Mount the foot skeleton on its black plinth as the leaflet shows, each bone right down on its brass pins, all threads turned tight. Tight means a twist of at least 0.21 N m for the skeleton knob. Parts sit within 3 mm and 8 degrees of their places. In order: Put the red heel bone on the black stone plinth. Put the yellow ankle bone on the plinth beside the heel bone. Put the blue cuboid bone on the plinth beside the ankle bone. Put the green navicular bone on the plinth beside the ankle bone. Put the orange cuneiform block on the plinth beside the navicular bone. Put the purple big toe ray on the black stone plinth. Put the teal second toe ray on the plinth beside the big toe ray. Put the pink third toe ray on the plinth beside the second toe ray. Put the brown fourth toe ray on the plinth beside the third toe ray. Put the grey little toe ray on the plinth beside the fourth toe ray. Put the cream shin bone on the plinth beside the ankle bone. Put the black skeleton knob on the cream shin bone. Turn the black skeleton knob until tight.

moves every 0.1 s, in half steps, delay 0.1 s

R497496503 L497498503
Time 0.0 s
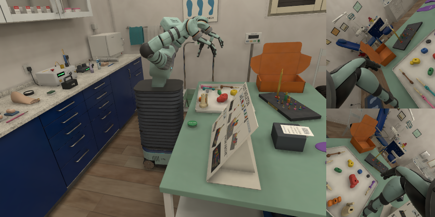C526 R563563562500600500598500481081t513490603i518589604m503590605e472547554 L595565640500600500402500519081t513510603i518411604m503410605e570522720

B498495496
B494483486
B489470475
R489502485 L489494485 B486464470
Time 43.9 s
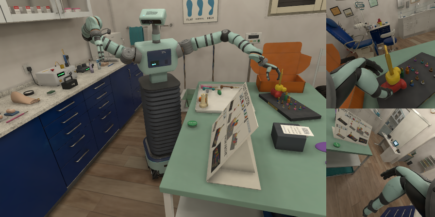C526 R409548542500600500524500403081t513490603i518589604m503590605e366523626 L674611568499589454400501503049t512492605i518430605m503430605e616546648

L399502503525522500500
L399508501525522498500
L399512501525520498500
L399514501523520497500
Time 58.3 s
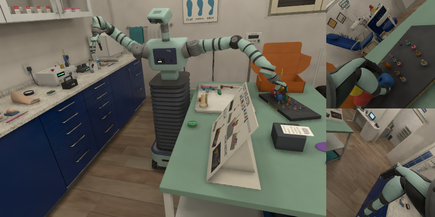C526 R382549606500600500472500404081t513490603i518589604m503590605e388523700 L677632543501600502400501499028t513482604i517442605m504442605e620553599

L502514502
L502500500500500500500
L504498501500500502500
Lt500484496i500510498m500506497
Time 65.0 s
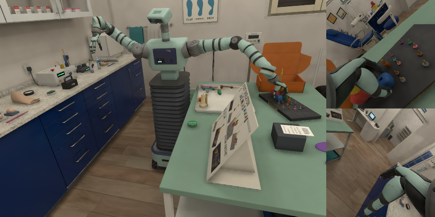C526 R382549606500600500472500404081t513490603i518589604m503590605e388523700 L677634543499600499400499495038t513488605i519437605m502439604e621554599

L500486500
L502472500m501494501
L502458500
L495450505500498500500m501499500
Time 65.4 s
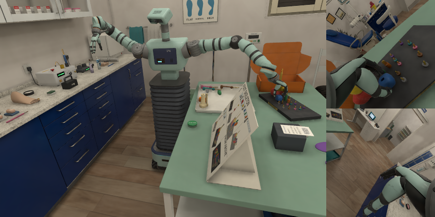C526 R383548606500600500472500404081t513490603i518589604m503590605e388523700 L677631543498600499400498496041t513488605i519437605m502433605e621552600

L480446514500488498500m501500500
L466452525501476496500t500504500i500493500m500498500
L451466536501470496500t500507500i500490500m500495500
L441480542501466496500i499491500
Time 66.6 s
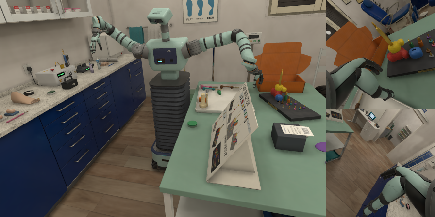C526 R383549606500600500472500404081t513490603i518589604m503590605e388523700 L647617564506600503422507438056t513495605i518427605m503427605e626544615

L439500543506464499500
L438500545506464499500
L438502545506464499500
L439502543506464499500
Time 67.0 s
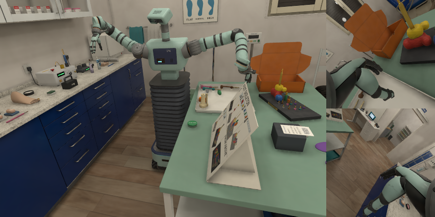C526 R383549606500600500472500404081t513490603i518589604m503590605e388523700 L634618573507599508441510420056t513495605i518427605m503427605e626543615

L439502543506462499500
L439504543506462499500
L441506544506464499500
L440508546506464501500
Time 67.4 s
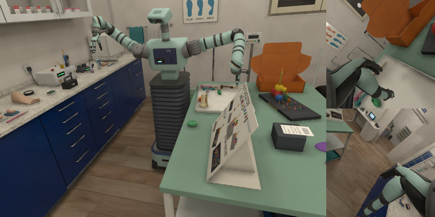C526 R383549606500600500472500404081t513490603i518589604m503590605e388523700 L620619582506599513465514407056t513495605i518427605m503427605e626544615

L440508546506464501500
L443510542506464501500
L450512540506466501500
L457514537503470503500
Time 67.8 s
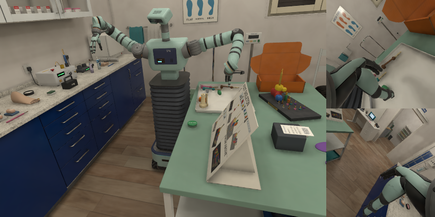C526 R383549606500600500472500404081t513490603i518589604m503590605e388523700 L608622592502598518490518402056t513495605i518427605m503427605e627544616

L464514531503476503500
L474514523504480501500
L484512515502486500500
L492510508502492502500
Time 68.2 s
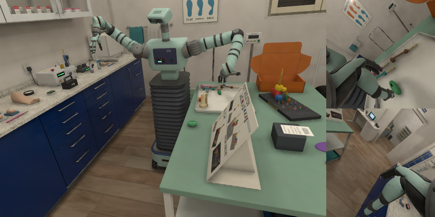C526 R383549606500600500472500404081t513490603i518589604m503590605e388523700 L600625598499598520509520402056t513495605i518427605m503427605e627544616

L497504505
hold
hold
hold
hold
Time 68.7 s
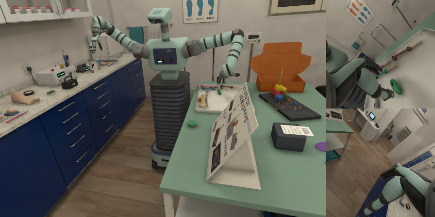C526 R383549606500600500472500404081t513490603i518589604m503590605e388523700 L598627599497598521512521403056t513495605i518427605m503427605e627544616

hold
L502498502
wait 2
L499512504498498500500
L499526506
L499534506
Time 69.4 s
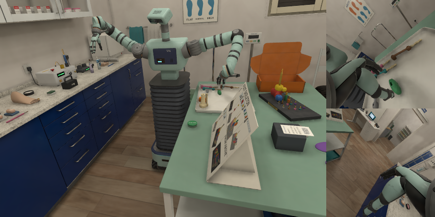C526 R383549606500600500472500404081t513490603i518589604m503590605e388523700 L598630600497598520513521403056t513495605i518427605m503427605e626545615

L496538507500498498500
L496536507
L498530508
L500524508
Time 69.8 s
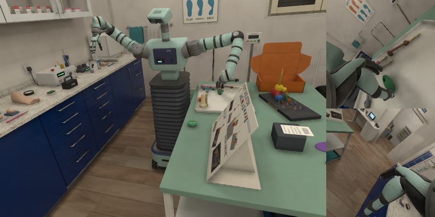C526 R383549606500600500472500404081t513490603i518589604m503590605e388523700 L598638600498598521514521403056t513495605i518427605m503427605e625547610

L501518506
L501510504
L499504504
hold
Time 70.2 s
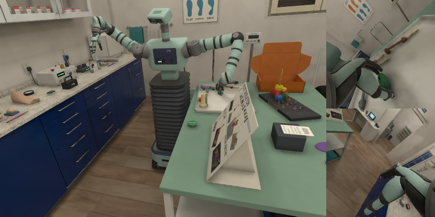C526 R383549606500600500472500404081t513490603i518589604m503590605e388523700 L598642601497598521514521403056t513495605i518427605m503427605e624548608

L500498502
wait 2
Lt500495500i500504500m500505500
hold
Lt500495500i500505500m500505500
Lt500496500i500505500m500505500
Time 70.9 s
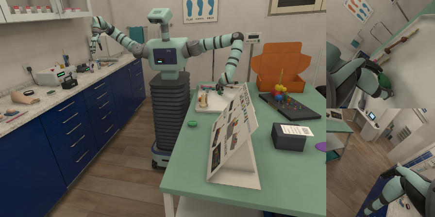C526 R383549606500600500472500404081t513490603i518589604m503590605e388523700 L598642602497598521514521403049t513492605i518430605m503430605e624548607

Lt500496500i500505500m500505500
Lt500499500i500501500m501500500
Lt500493500i500503500m500501500
Lt500486498i500507499m500503499
Lt501482497i500510498m500505499
Lt501484498
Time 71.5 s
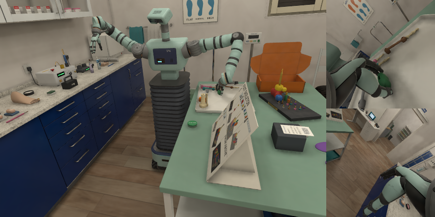C526 R383549606500600500472500404081t513490603i518589604m503590605e388523700 L598642601497598521514521403043t513489605i518433605m503433605e624548607

L502492502t501483497i499512498m501507499
L502480502
L504466501500504500500
L510452502500508500500
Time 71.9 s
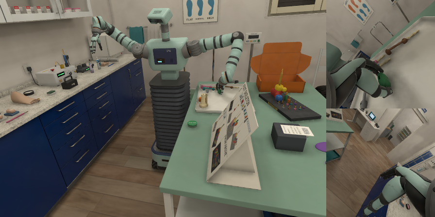C526 R383549606500600500472500404081t513490603i518589604m503590605e388523700 L598639601498598521513521403043t513488604i518433605m503433605e625547609

L526446496500516500500
L549446485500528500500
L560450471500536500500
L561456457500536498500
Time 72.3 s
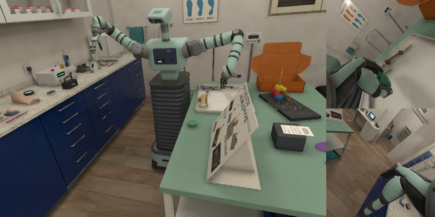C526 R383549606500600500472500404081t513490603i518589604m503590605e388523700 L606628599500598520497520402042t513488604i518434605m503433605e627545616

L560460444500538498500
L556464437500538498500
L553466432500538498500
L552466428500538498500
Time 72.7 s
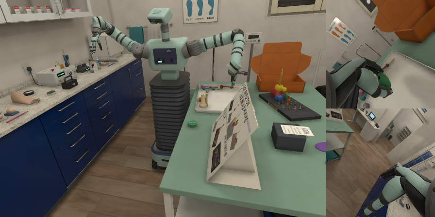C526 R383549606500600500472500404081t513490603i518589604m503590605e388523700 L619620586506598519470520407042t513488604i518434605m503433605e626544615

L550468425500538498500
L550470423498540498500
L552472424498540498500e481496465
L554474424498538498500
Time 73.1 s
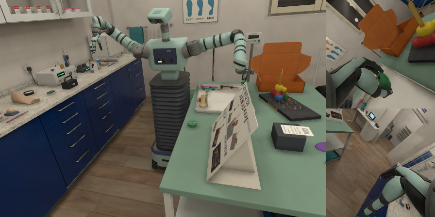C526 R383549606500600500472500404081t513490603i518589604m503590605e388523700 L630613569511598517445520419042t513488604i518434605m503433605e624544609

L557474423498538498500
L561476424498538498500
L568478427498540498500
L575482433498540498500
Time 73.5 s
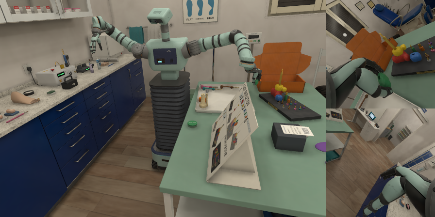C526 R383549606500600500472500404081t513490603i518589604m503590605e388523700 L643609552515598513425520437042t513488604i518434605m503433605e620544601

L583486443498538498500
L593490454498538498500
L599498471498540498500
L603508491496538499500
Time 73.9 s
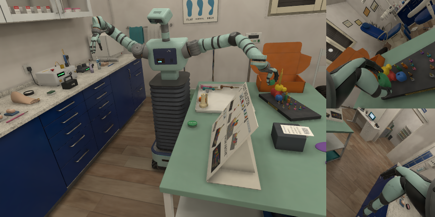C526 R383549606500600500472500404081t513490603i518589604m503590605e388523700 L663607540518598509410520461042t513488604i518434605m503433605e618547597

L597518508496536499500
L586526520497534497500t502483498
L568530524497528497500
L548532523498524500500
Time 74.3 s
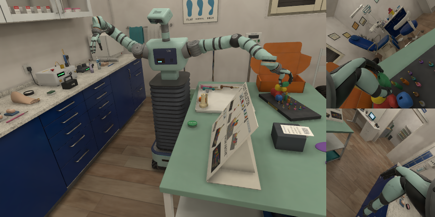C526 R383548606500600500472500404081t513490603i518589604m503590605e388523700 L683612541520598503403520484043t513489605i518434605m503433605e621550601

L531530517498518500500
L514526509498512500500
L505516505
hold
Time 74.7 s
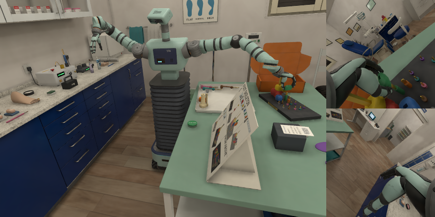C526 R383548606500600500472500404081t513490603i518589604m503590605e388523700 L688619544520598500402520495042t514489605i518434605m503433605e623552604

L499498504500502498500
hold
hold
L498498502
L498502502500502502500
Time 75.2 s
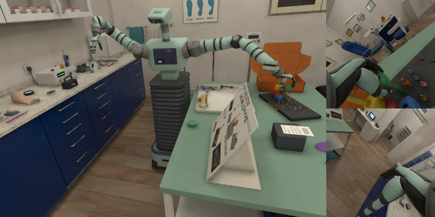C526 R383548606500600500472500404081t513490603i518589604m503590605e388523700 L689620544521598501402521496042t514489605i518434605m503433605e623552604

L498506502500504502500
L497506503
L498508502
L500508502
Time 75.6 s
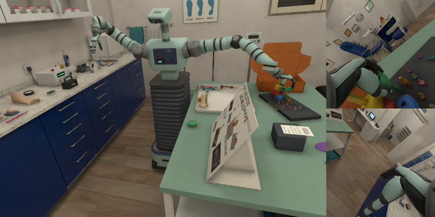C526 R383548606500600500472500404081t513490603i518589604m503590605e388523700 L688622544520598500402520498042t514489605i518434605m503433605e623553604

L499506504
L499506504
L500508502
L500508502t500483497i499511499m500507498
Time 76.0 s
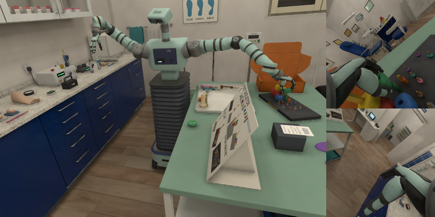C526 R383548606500600500472500404081t513490603i518589604m503590605e388523700 L688624544520598500402520498042t514489605i518434605m503433605e623554603

L498506502
L498506502
L500506502
L500506502
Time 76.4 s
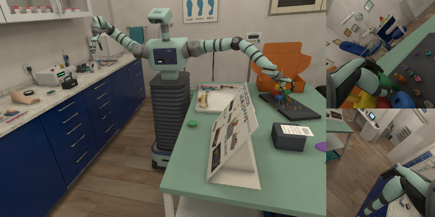C526 R383548606500600500472500404081t513490603i518589604m503590605e388523700 L688627544520598500402520498042t514489605i518434605m503434605e623556602

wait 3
Lt499485498i499509499
Lt500493499i499504499m501503499
Lt500501500i500499500m500499500
Li500499500
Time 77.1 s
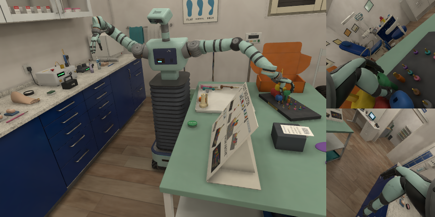C526 R383549606500600500472500404081t513490603i518589604m503590605e388523700 L688628544520598500402520498043t514489605i519434605m502432605e623556602

Lt500502500i500498500m500499500
Lt500502500i500498500m500498500
Lt500504500i500496500m500496500
Lt500505500i499493500m501494500
L499496504t499504500i499495500m501496500
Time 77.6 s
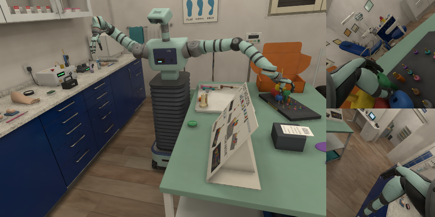C526 R383548606500600500472500404081t513490603i518589604m503590605e388523700 L688628544520598500402520498052t514492605i519429605m502428605e623556602

Lm501499500
Lt498503500
L500496502t498504500
L502496500
L500488502
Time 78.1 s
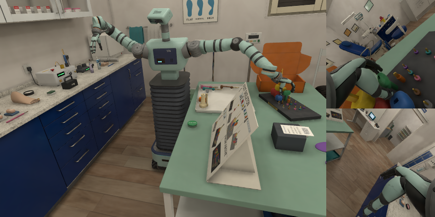C526 R383548606500600500472500404081t513490603i518589604m503590605e388523700 L688628544520598500402520498055t513494605i518427605m503426605e623556602

L495476503t499504499
L493462503t500501499
L489452502t500501500i500498500m500498500
L474452488500496500500t501506500i500492500m500492500
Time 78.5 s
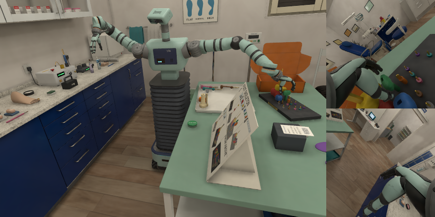C526 R383548606500600500472500404081t513490603i518589604m503590605e388523700 L688624544520598500402520498058t512497604i518427605m503426605e623554604

L452458468500490500500
L432468458502486500500
L416480454502480500500t500502500e469496456
L404488462500476500500
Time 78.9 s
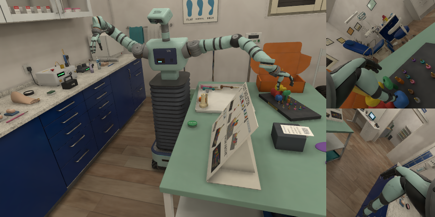C526 R383549606500600500472500404081t513490603i518589604m503590605e388523700 L676615537520598502403520490071t513502604i518419605m503419605e620550599

L400490473500472500500
L398494489500468500500
L397496501502466500500
L401498512502464500500
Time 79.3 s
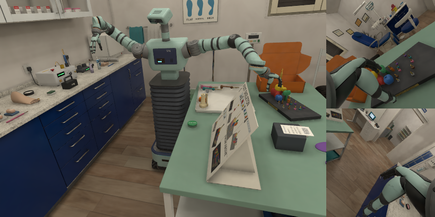C526 R383549606500600500472500404081t513490603i518589604m503590605e388523700 L656613531519598505406520472072t513503604i518419605m503419605e615550593

L407498522502464500500
L413500529502464500500
L421500533502462500500
L426500534502462500500
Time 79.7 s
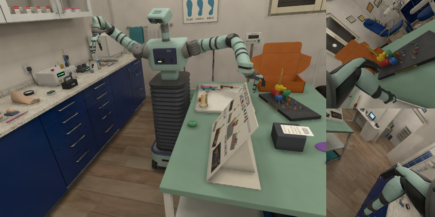C526 R383549606500600500472500404081t513490603i518589604m503590605e388523700 L636613535518598510417521448072t513503604i518419605m503419605e610548588

L432502536502462500500
L436502537502462502500
L440502539502462502500
L444504538502462500500
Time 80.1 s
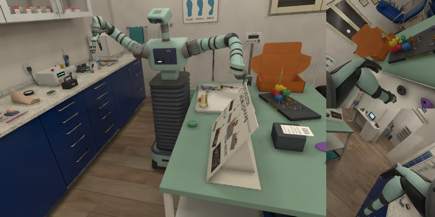C526 R383549606500600500472500404081t513490603i518589604m503590605e388523700 L619614544514598515437520425072t513503604i518419605m503419605e608546586

L446504537502462500500
L448502537502462502500
L450502538502462502500
L453504536502462502500
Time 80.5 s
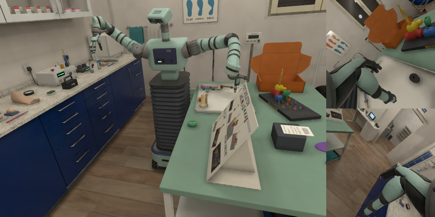C526 R383549606500600500472500404081t513490603i518589604m503590605e388523700 L606615551509598519461521410072t513503604i518419605m503419605e609547587

L453504534502462502500
L455504535502462500500
L456504533500462500500
L456506531500462502500
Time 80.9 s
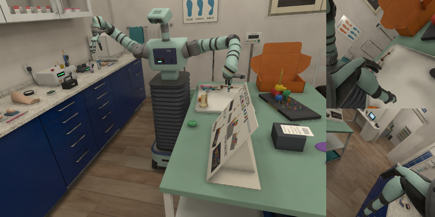C526 R383549606500600500472500404081t513490603i518589604m503590605e388523700 L597616558504598521484521404072t513503604i518419605m503419605e611550589

L458506531502462502500
L458506529502462502500
L459506527500462502500
L459506526500462502500
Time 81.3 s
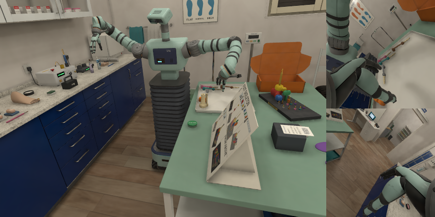C526 R383549606500600500472500404081t513490603i518589604m503590605e388523700 L587617564498598521511521403072t513503604i518419605m503419605e616553592

L459506526500462502500
L458506523500462500500
L458508521502462502500
L459508517502462502500
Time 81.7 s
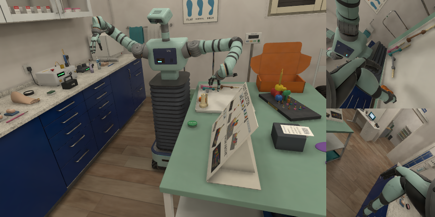C526 R383549606500600500472500404081t513490603i518589604m503590605e388523700 L578619569493598519537520410072t513503604i518419605m503419605e619555597

L460510515500462502500
L462512512500464502500
L465512508500466502500
L472512506500470502500
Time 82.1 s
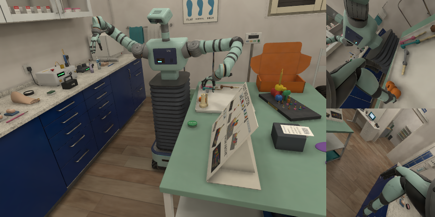C526 R383549606500600500472500404081t513490603i518589604m503590605e388523700 L568622572487598517562521425072t513503604i518419605m503419605e622555600

L481512504500476500500
L487510501500482500500
L493506503500488502500
L497504503
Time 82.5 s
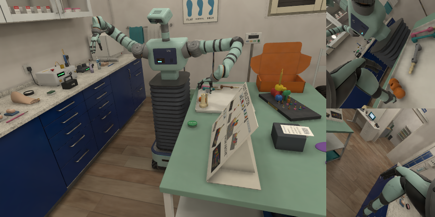C526 R383549606500600500472500404081t513490603i518589604m503590605e388523700 L564624572485598515573521435072t513503604i518419605m503419605e622555601

L500500502498498500500
hold
hold
L498512502
